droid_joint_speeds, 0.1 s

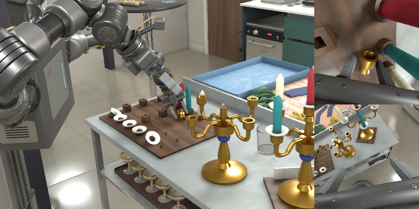R joints 147 54 -106 121 -68 18 144, 497 -276 525, 55 30 -78, 39 -92 -8, 110. L joints 84 70 -120 80 -32 0 20, 518 604 37, 37 -1 -93, 92 12 36, 48. Torso joints 921. Camera 541 -1300 889, -6 92 -39, 100 4 -7

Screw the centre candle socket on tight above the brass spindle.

[0.00, -0.01, 0.00, 0.00, 0.00, 0.00, 0.01, 0.00, 0.00, -0.01, 0.00, -0.04, 0.01, 0.05, -0.05, 0.62, 0.000]
